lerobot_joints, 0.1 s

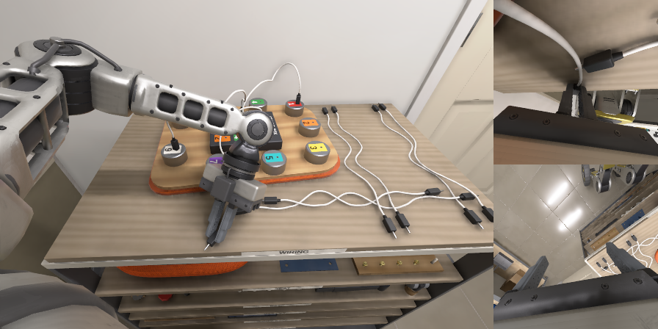R joints -6 115 28 105 -60 101 -154, 343 -381 292, 0 0 -100, 0 100 0, 110. L joints 90 42 -110 105 117 -93 -127, 289 186 34, -63 7 -78, -11 -99 0, 12. Torso joints 347. Base. Head 26 43. Camera 114 36 425, 65 32 -69, 44 -90 0
{"right_j1.pos": -6.4, "right_j2.pos": 115.4, "right_j3.pos": 27.7, "right_j4.pos": 105.0, "right_j5.pos": -59.7, "right_j6.pos": 101.4, "right_j7.pos": -154.2, "right_grip.pos": 100, "left_j1.pos": 89.9, "left_j2.pos": 42.1, "left_j3.pos": -110.0, "left_j4.pos": 105.2, "left_j5.pos": 116.8, "left_j6.pos": -93.4, "left_j7.pos": -126.9, "left_grip.pos": 11, "t1.pos": 347.2, "forward.pos": 0.0, "left.pos": 0.0, "turn_left.pos": 0.0, "pan.pos": 26.0, "tilt.pos": 43.5}

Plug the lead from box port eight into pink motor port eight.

{"right_j1.pos": -6.4, "right_j2.pos": 115.4, "right_j3.pos": 27.7, "right_j4.pos": 105.0, "right_j5.pos": -59.7, "right_j6.pos": 101.4, "right_j7.pos": -154.2, "right_grip.pos": 100, "left_j1.pos": 90.1, "left_j2.pos": 42.1, "left_j3.pos": -109.9, "left_j4.pos": 105.3, "left_j5.pos": 116.9, "left_j6.pos": -93.5, "left_j7.pos": -126.8, "left_grip.pos": 0, "t1.pos": 347.2, "forward.pos": -0.1, "left.pos": 0.0, "turn_left.pos": 0.0, "pan.pos": 26.0, "tilt.pos": 43.5}
